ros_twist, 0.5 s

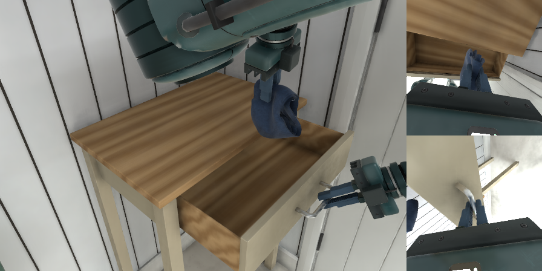R 356 -126 719, 68 49 -55, -59 -8 -80, 10. L 503 -86 935, 18 -22 -96, 12 -96 24, 13. Base. Camera 148 362 1192, 67 -52 -54, -63 -78 -3

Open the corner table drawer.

right_twist: {linear: {x: -0.018, y: -0.002, z: 0.000}, angular: {x: 0.00, y: 0.00, z: 0.00}}
right_gripper: {position: 0.000}
left_twist: {linear: {x: 0.000, y: 0.000, z: 0.000}, angular: {x: 0.00, y: 0.00, z: 0.00}}
left_gripper: {position: 0.007}
cmd_vel: {linear: {x: 0.000, y: 0.000}, angular: {z: 0.000}}
